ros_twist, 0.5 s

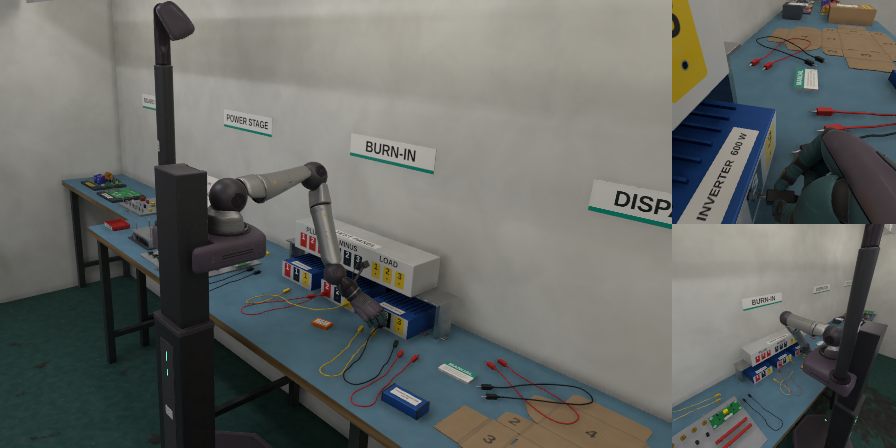R 479 -298 37, 55 -6 -83, -11 -99 0, 0, tips 10 37 123, 16 57 125, 7 45 63, -10 43 56, -22 42 51. Base. Camera -786 -1360 887, 66 69 -29, 73 -68 5

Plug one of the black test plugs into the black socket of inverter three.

twist: {linear: {x: 0.014, y: 0.003, z: 0.001}, angular: {x: 0.00, y: 0.01, z: -0.08}}
gripper: {position: 0.000}
thumb: {thumb_x: 0.000, thumb_y: 0.000, thumb_z: 0.000}
index: {index_x: 0.000, index_y: 0.000, index_z: 0.000}
middle: {middle_x: 0.000, middle_y: 0.000, middle_z: 0.000}
ring: {ring_x: 0.000, ring_y: 0.000, ring_z: 0.000}
little: {little_x: 0.000, little_y: 0.000, little_z: 0.000}
cmd_vel: {linear: {x: 0.000, y: 0.000}, angular: {z: 0.000}}
